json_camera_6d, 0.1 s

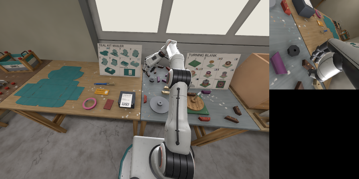R 143 -181 924, -11 44 89, -92 28 -25, 33, tips 21 39 177, 34 93 178, 9 94 178, -14 57 93, -31 55 85. Base. Camera 633, 0 -65 -76
{"arm": {"position": [0.143, -0.181, 0.924], "rotation": [0.365, 0.854, -0.371, -0.925, 0.285, -0.253], "gripper": 0.033, "thumb": [0.021, 0.039, 0.177], "index": [0.034, 0.093, 0.178], "middle": [0.009, 0.094, 0.178], "ring": [-0.014, 0.057, 0.093], "little": [-0.031, 0.055, 0.085]}, "base": [0.000, 0.000, 0.000]}

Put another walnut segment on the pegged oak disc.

{"arm": {"position": [0.147, -0.170, 0.940], "rotation": [0.362, 0.856, -0.370, -0.926, 0.284, -0.248], "gripper": 0.033, "thumb": [0.021, 0.039, 0.177], "index": [0.034, 0.093, 0.178], "middle": [0.009, 0.094, 0.178], "ring": [-0.014, 0.057, 0.093], "little": [-0.030, 0.055, 0.085]}, "base": [0.000, 0.000, 0.000]}
